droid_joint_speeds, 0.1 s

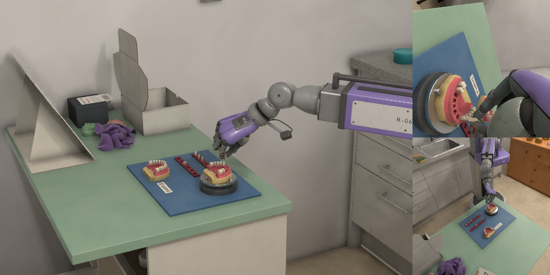R joints 32 92 34 16 -45 -70, 626 -330 96, 20 -53 -83, 94 33 1, 0, tips 15 41 121, 18 58 121, 6 37 87, -8 32 79, -18 32 71. Torso joints 599. Base. Camera 889 1336 812, -12 -92 -37, -99 14 -2

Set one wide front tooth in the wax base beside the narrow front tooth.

[-0.01, -0.08, 0.004, 0.03, 0.02, -0.04, 1.00, 0.000, 0.000, 0.000, 0.000, 0.000, 0.000, 0.000, 0.000, 0.000, 0.000, 0.000, 0.000, 0.000, 0.000, 0.000, 0.000, 0.000, 0.000, 0.00]
